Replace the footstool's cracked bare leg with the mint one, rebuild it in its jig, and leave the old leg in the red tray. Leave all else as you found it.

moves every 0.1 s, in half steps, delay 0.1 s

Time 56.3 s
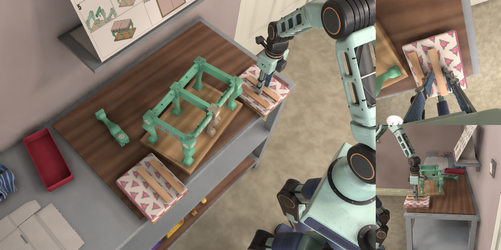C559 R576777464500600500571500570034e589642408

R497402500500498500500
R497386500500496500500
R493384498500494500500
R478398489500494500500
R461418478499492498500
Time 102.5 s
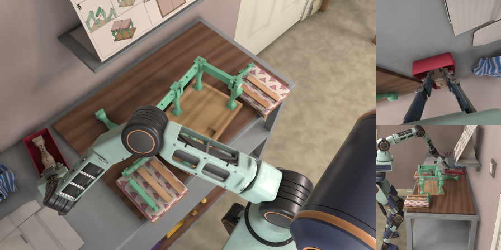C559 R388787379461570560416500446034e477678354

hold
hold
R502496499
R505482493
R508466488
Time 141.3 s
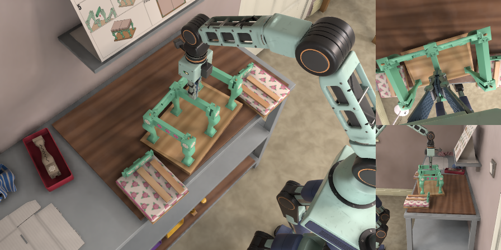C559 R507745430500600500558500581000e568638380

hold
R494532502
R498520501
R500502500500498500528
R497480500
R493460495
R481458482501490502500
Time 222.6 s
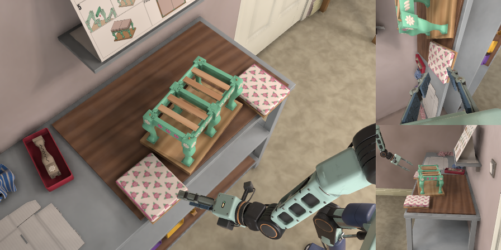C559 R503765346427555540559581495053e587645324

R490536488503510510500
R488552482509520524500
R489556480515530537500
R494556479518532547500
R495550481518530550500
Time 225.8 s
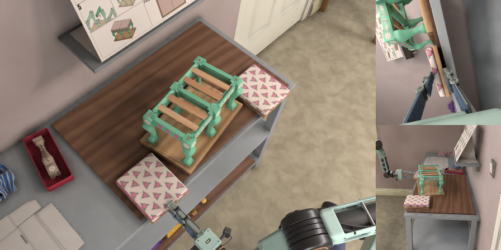C559 R490790346431500573500600500032e567707305

R500438500
R500414500501498502500
R498392501501496502500
R498376501503496503500
R498368501503496503500e531388503
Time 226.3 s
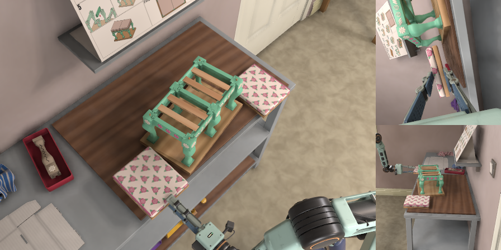C559 R490772346429502571502600499032e568688306

R500374503503494503500e538394505
R507394512503494503500
R514416527503494503500
R526446551503494503500
R541470575503494503500
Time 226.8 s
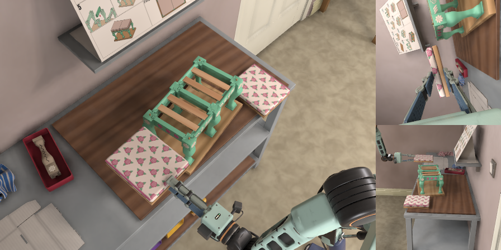C559 R492742348425502566501600499032e578660310

R553490594501494502500
R560498606501494502500
R563500612503494503500
R561500610503496503500
R559498604
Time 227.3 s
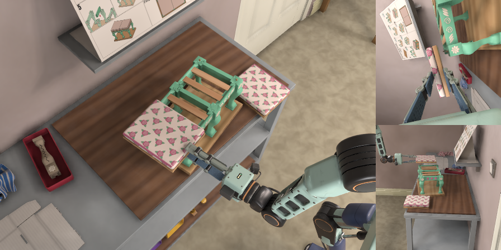C559 R506738374420501560501600500032e581653324

R557498595501500502500e500502551
R544506575e496510539
R528512550e492518528
R512514521e489518514
R505512506e489516506
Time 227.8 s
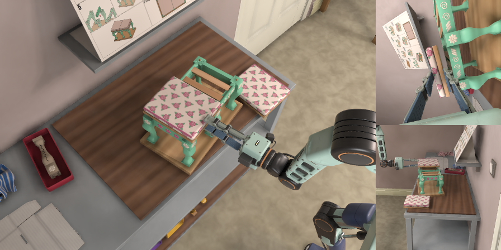C559 R519740396419501558501600500032e581654336

R501508502e491512502
R500504500501498502500e494508502
Re497504500
hold
hold
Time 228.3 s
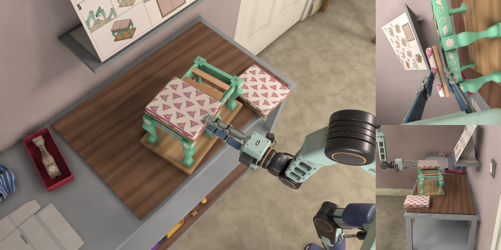C559 R520742397419500558501600500032e580656337

hold
R493504501501498502500
R487508500503496500500
R490510500
R497508500
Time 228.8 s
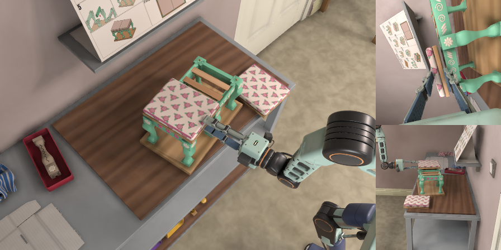C559 R518743397418501557501600501032e579657338

R500508500
R500508500502500499500
R500510500
R500512500499500496500
hold
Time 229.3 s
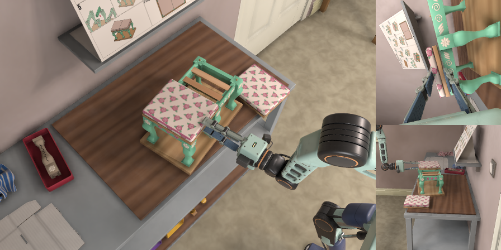C559 R518746397418500557501600501032e578660338

hold
hold
hold
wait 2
R502496499503500500500
R502492499501500502521
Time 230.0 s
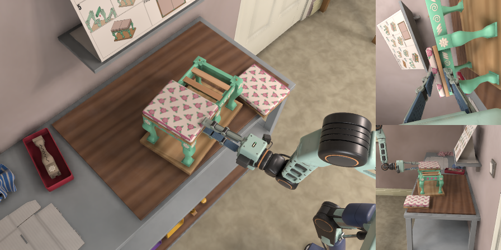C559 R518746397418501557502600500032e578660338

R500492500
hold
hold
R502500499
R514498491
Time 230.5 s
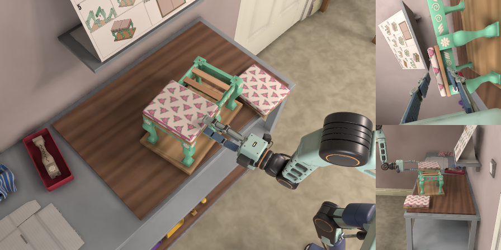C559 R518745397418501557501600501053e578659338

R523492484499500498500
R517474483492500491500
R504454489485500481460
R491440495479502474460e601380475
R477442498478502469460
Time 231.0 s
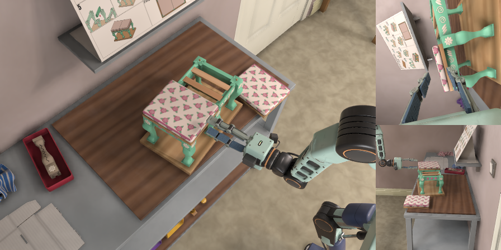C559 R521740394418509556508600495052e586648336

R452460501475500466460
R429484508472500463471
R418498513470500457500
R418504510470500457500
R431510504476500468500
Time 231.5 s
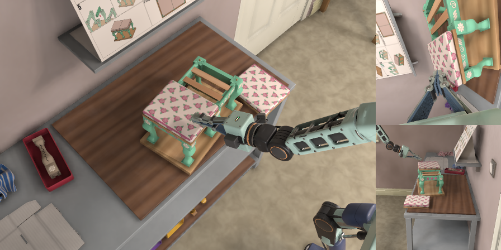C559 R507731396428548551539588473000e605630332

R446522500486498480500
R472532500
R491534502499500498500
R500532500
R501528502
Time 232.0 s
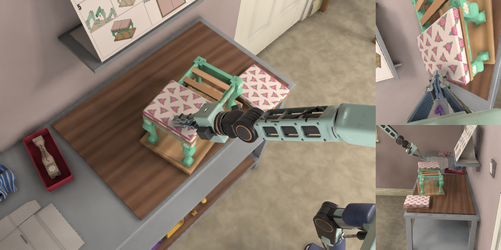C559 R495736397437565544553576463000e597636330

R502528499
R503536497
R503538497
hold
hold
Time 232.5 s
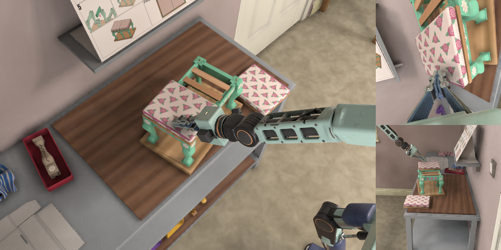C559 R495737397435562545551579465000e596637332

R503522500
R503504500
R504480499
R511458501499500498540
R528456506500500500540
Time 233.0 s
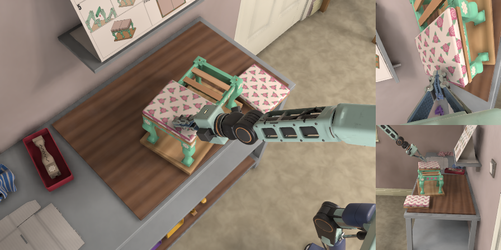C559 R495736397437564544553577464000e597636330

R553474514500500500540
R585490521503502503540
R610498527506504508534
R619504529510504512500e572468537
R622510532513504515500e557478529
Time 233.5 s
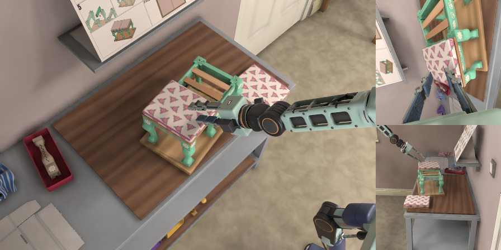C559 R513730401436561546550579465046e612626335

R616522532514506517500e530492530
R610534537515508519500e498506538
R601552542517506517500e461530553
R594564542517506517500e430556573
R589574546515506519500
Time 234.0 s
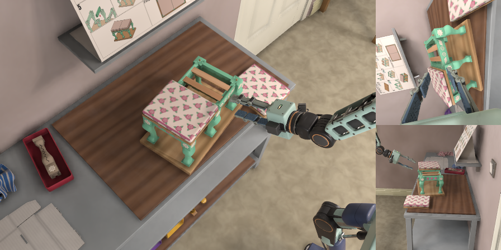C559 R542735409430545556536589473052e616626346

R588580547515506519500
R588584547517508517500
R586582549518508519500
R586584549518506519500e464680617
R585580547518506519500e491678603
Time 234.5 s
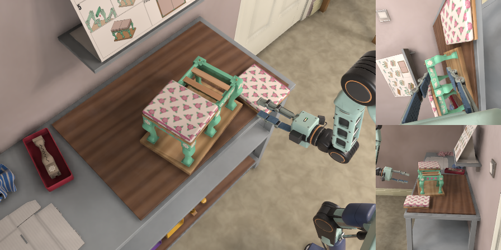C559 R568759423428522566517598486052e596658376

R572566534513504515500e511642576
R557552526509502511500e540598568
R545546523506502508500e592560585
R550548526505504506500e629552591
R561556533505502506500e629560576
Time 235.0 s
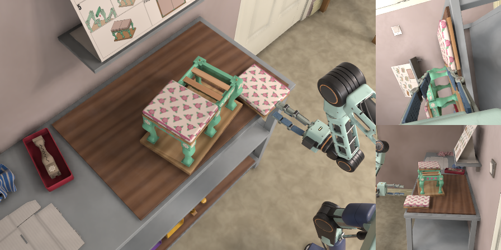C559 R586776432428505570504600497052e605692400

R559560534504500505500e610564552
R538548534e578544529
R514530533500500500500e552518517
R498512523e533500509
R493504513e523490507
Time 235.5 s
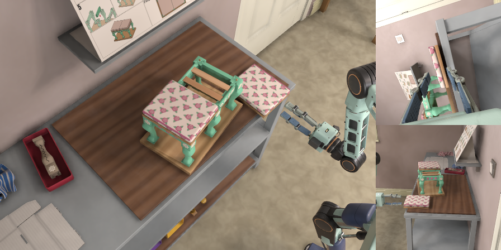C559 R598789441429500571500600500052e631706413

R495502507e515496506
Re515496503
hold
hold
hold
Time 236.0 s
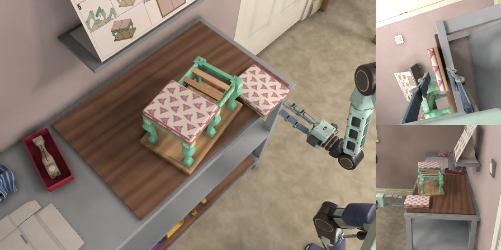C559 R597789443429500571500600500052e636705414

R488502507e515498503
R477504516e528496506
R476502522e530496509
R480502519e529498504
R487500513e518496506
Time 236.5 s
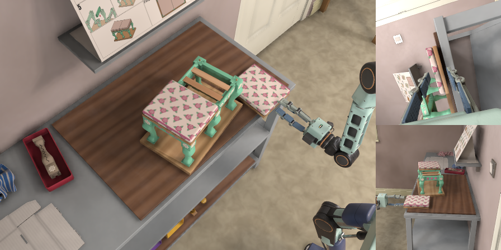C559 R593790446430500571500600500052e640704415

hold
hold
R500500500500500500460
R500500500500500500460
R500500500500500500460
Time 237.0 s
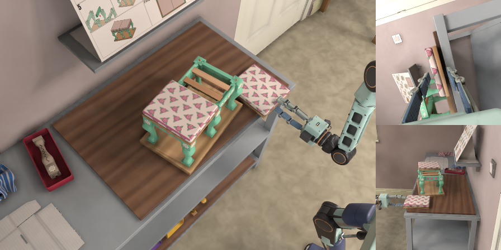C559 R591790447429500571500600500052e642704415

R500500500500500500460
hold
hold
hold
hold
R502488499
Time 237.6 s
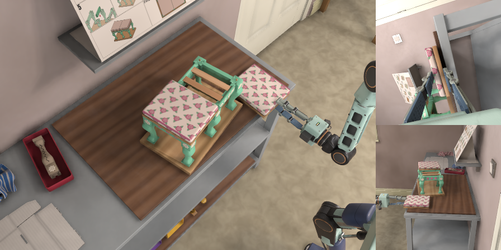C559 R591790447429500571500600500032e642704415

R502470499
R500444500
R498422501503498503500
R498400501503496503500
R498382501503494503500
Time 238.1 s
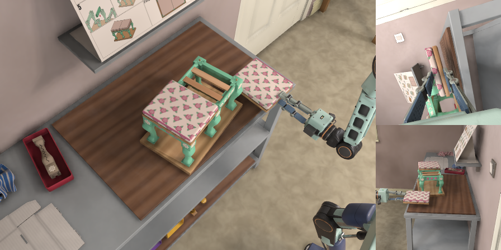C559 R591777447429502570501600499032e643692414

R498376501503494503500e505380462
R498378501504492505500
R490390498504492505500
R482406494503494503500
R459436484503494503500
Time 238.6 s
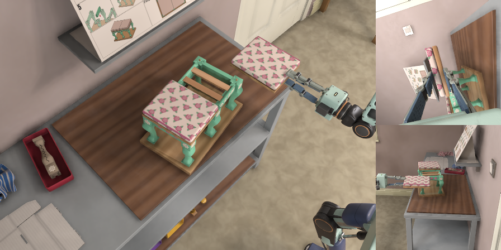C559 R590745447424502566501600498032e645659403

R435462478503492503500
R409484471504492502500
R393494464504492502500
R385502460501492502500
R387502460501490502500e438514491
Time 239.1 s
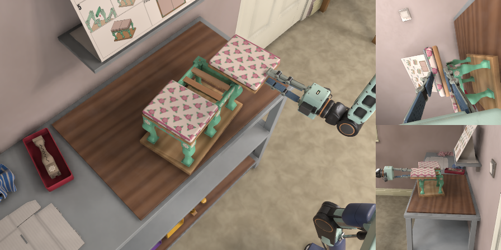C559 R568738439421501561501600499032e637650395

R394500462501492502500
R401500464
R427504474501498502500
R453512484
R481514495
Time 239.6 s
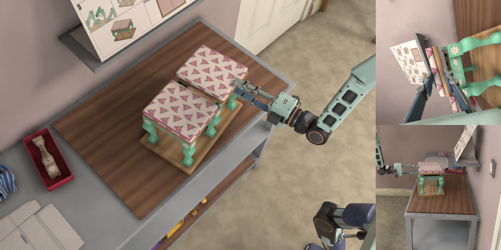C559 R543740431418502558501600499032e623653392

R495512497
R500506500
R500502500503498503500
hold
hold
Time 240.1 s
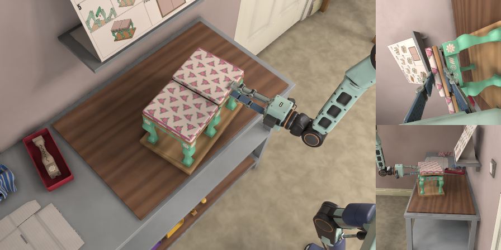C559 R541742430417501557501600500032e621657394

hold
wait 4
R503500500503502503500
R504502499
R502506499
R499508498
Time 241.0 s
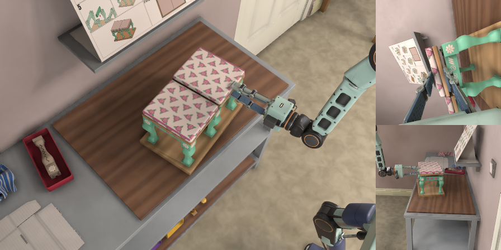C559 R542743430418500557500600500032e620658394

R500508500498500501500
R502508499
R502508499497500500500
R500510500
R500510500496500498500
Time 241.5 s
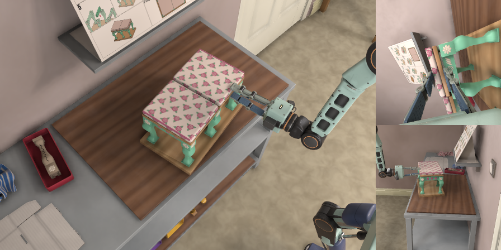C559 R542745430418500557500600500032e620660395

hold
hold
hold
hold
R500496500500500500500
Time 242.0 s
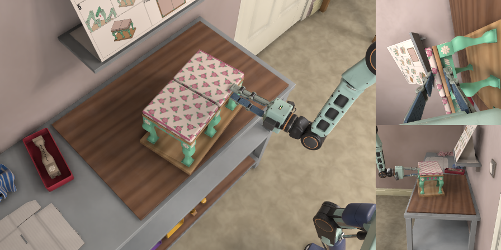C559 R542746430418501557500600499032e620660396

R500494500500500500521
R500492500
R500492500501500502500
R500498500
hold
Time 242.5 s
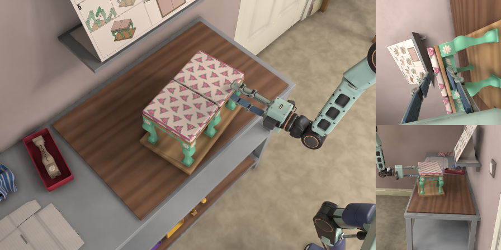C559 R542744430418501557501600499053e620659395

hold
R502500499
R514498491
R524494485499500498500
R521474491494500489500
R510454500486500480460
